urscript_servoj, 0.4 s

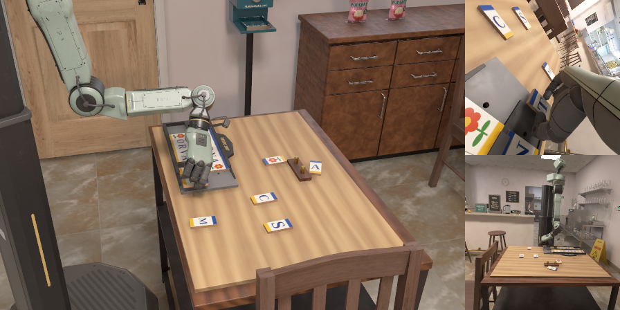R joints 33 4 87 -42 -104 73, 309 -308 41, -32 13 -94, -47 -88 4, 18, tips 21 30 129, 23 82 131, 8 54 77, -14 51 69. Torso joints 776. Base. Camera -478 -1356 944, 57 63 -52, 75 -67 1
servoj([0.5687, 0.0734, 1.5208, -0.7349, -1.8135, 1.2755])
rq_move(214)
set_thumb([0.021, 0.030, 0.129])
set_index([0.023, 0.082, 0.131])
set_middle([0.008, 0.054, 0.077])
set_ring([-0.014, 0.051, 0.069])
set_torso([0.776])
set_base([0.000, 0.000, 0.0000])

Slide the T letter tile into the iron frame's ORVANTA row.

servoj([0.5386, 0.0750, 1.4782, -0.7283, -1.8006, 1.3298])
rq_move(248)
set_thumb([0.021, 0.034, 0.127])
set_index([0.024, 0.076, 0.129])
set_middle([0.008, 0.054, 0.078])
set_base([0.000, 0.000, 0.0002])
